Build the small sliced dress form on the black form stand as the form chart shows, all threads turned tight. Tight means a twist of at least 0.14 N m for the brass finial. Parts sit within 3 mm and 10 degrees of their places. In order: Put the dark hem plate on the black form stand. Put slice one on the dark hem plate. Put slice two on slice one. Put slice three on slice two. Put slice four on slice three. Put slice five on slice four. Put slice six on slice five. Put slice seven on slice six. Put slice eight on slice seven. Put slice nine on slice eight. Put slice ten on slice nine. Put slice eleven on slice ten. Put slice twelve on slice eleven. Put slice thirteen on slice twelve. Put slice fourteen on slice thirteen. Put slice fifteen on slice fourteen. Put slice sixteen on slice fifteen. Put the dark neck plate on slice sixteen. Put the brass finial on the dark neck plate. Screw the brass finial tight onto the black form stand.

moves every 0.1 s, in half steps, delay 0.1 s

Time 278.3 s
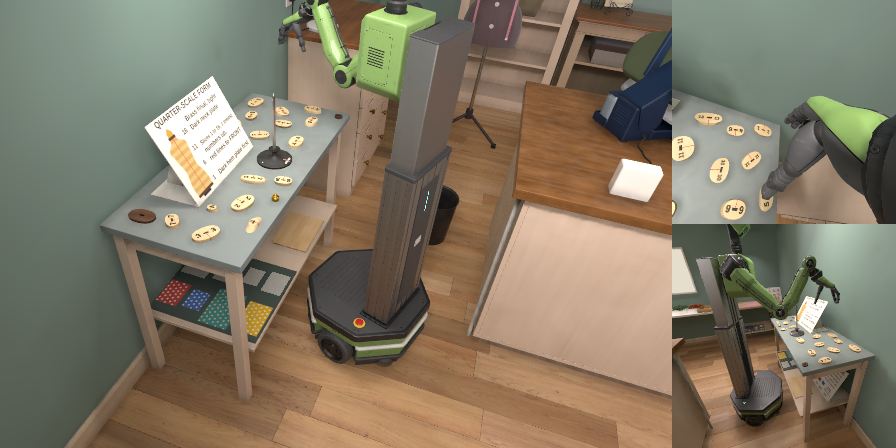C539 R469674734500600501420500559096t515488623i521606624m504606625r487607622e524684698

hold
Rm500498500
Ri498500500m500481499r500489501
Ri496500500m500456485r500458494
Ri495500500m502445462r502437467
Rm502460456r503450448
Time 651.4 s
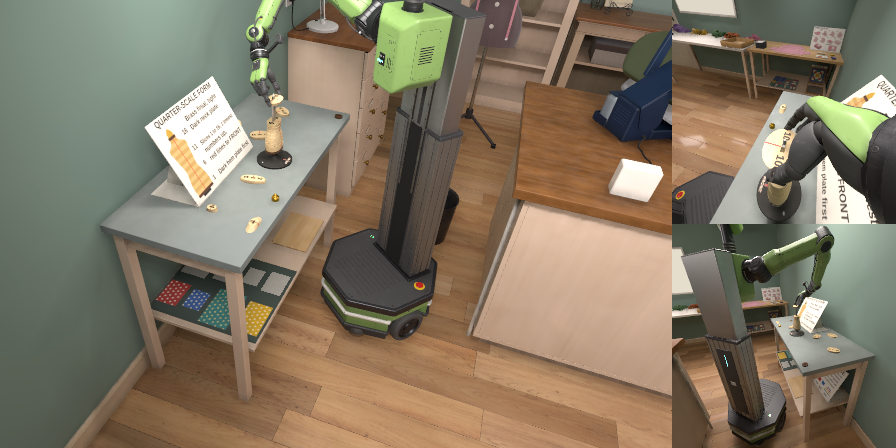C539 R459695655546587484468499405046t516506624i515589626m506545562r490543556e474605726

R498556499e499550502
R501550498e500548500
R499546497e500546500
R499540497e500544500
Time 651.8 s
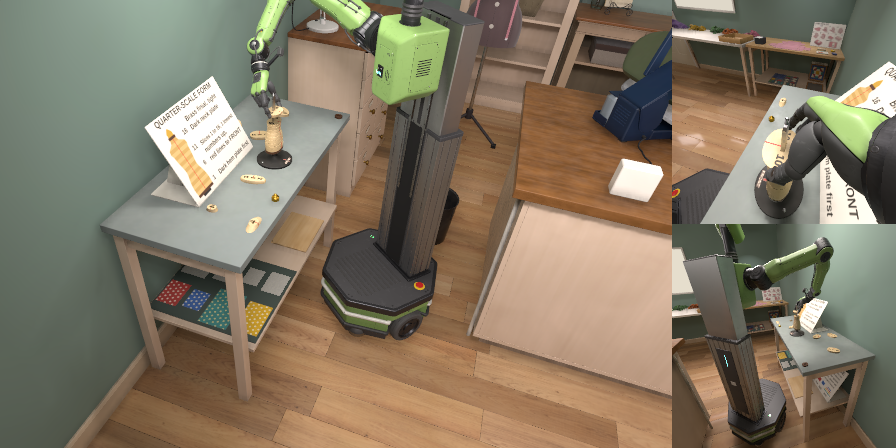C539 R459706655545588484467499405046t516506625i515590626m506545562r490543556e474615726

R498526499e501532498
hold
hold
hold
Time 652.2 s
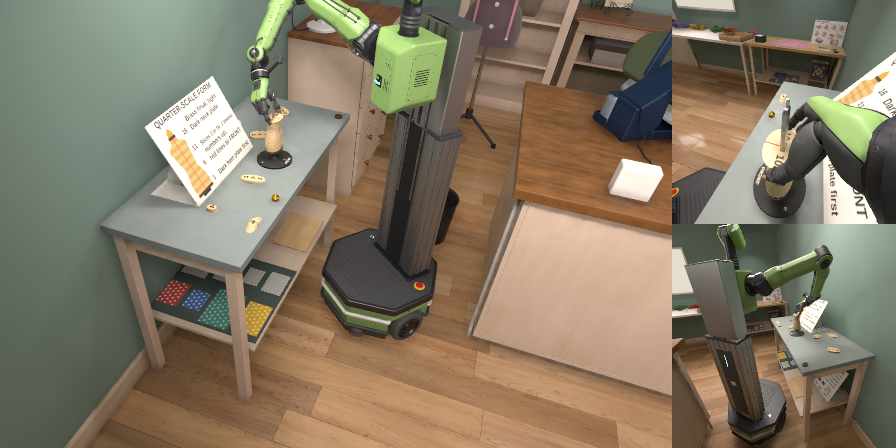C539 R459710655546587483468499405046t516506625i515590626m506545562r490543556e474619726

hold
hold
Rt500507500i500493500
Rt500501500i500499500
Rt500499500i500501500
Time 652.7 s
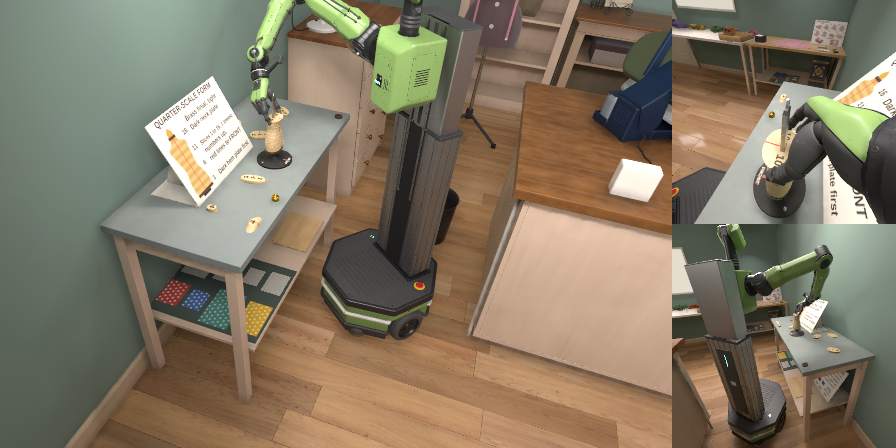C539 R459710655546587484468499405047t516506624i515590625m506545562r490543556e474619726

R498494499t500497500i500502500
R486476503497498497500t500496500i500503500
R472456511496494494500t500492500i500507500m500499502r500499502
R461450528497488492500t500492500m500498507r500499505
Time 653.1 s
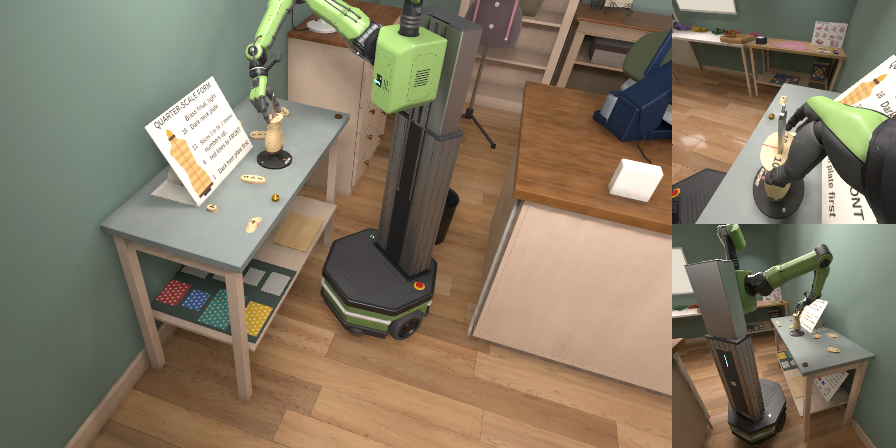C539 R456706656548586483469498405055t516500625i515595625m506545563r490543556e475618726

R458454546496484494500m500498507r500499505
R459474566493480495500t499498500m500499507r500499505
R466492581493476497500m500500505r500499505
R473502592493474497500m500501504r500498504
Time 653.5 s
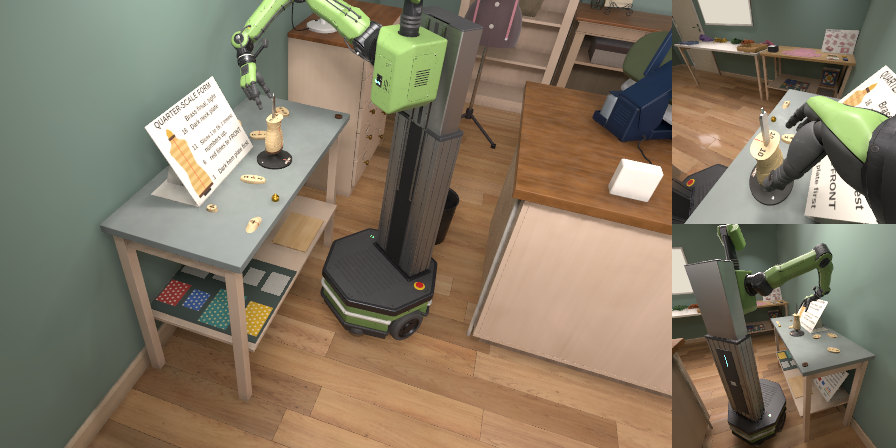C539 R448700668553584486482495402061t515495625i515599625m506543572r490541563e475619726

R478502596490474498500
R482498596490474498500
R486494596489476500500r500500501
R491490578492480499500
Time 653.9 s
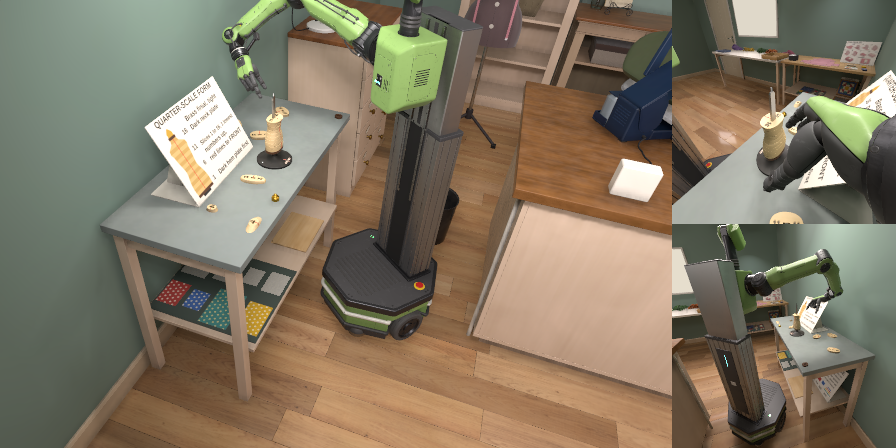C539 R444699688555583489500488401061t515495625i515599625m506544574r490540566e473625727

R495490556494486500500
R497494529498492499500
hold
R500500500
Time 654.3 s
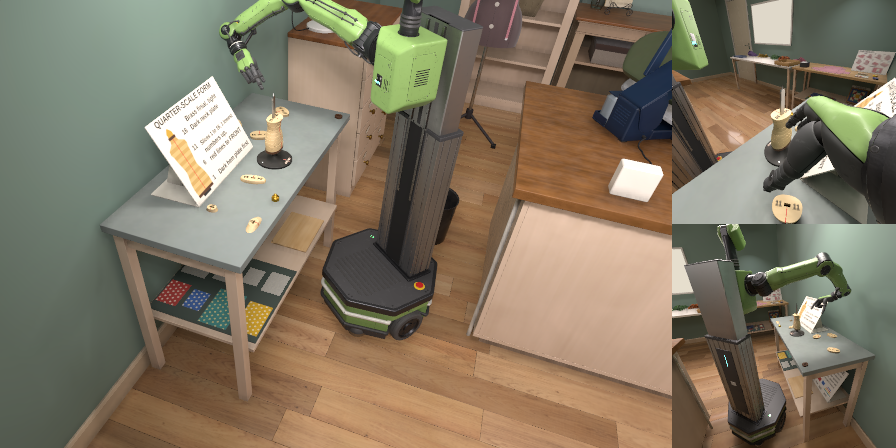C539 R443697696556582491506485401061t515495625i515599625m506544574r490540566e472627727

hold
hold
R501506498e499506497
R501516498e499518497
R500530500e499530497
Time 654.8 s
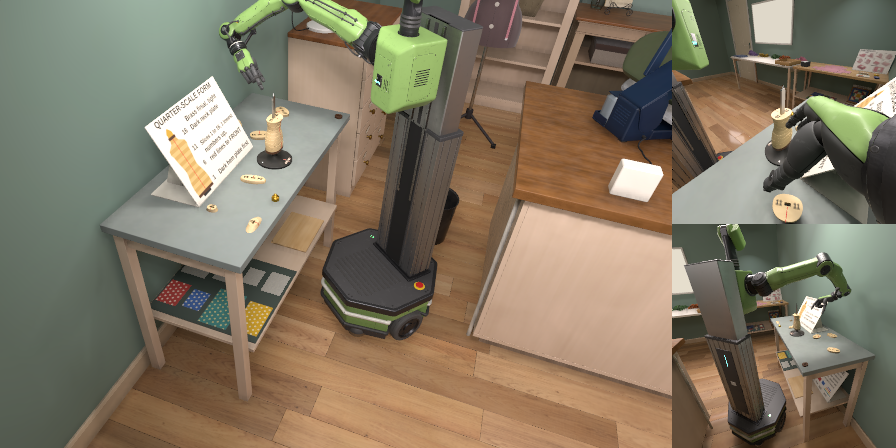C539 R443698696556582491506485401061t515495625i515599625m506544574r490540566e472628727

R500542500e498540499
R500552500e498546499
R500556500e498550499
R498552499e499548497
